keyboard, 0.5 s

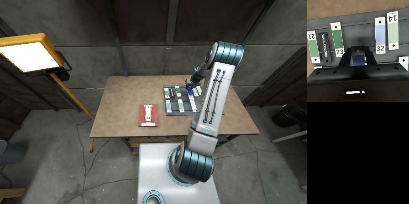R 309 696 659, -2 95 30, 100 2 1, 35. Base. Camera 795, 0 81 59, 100 0 0

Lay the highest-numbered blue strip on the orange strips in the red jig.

> a100 r13 s56 k1 j1 x6
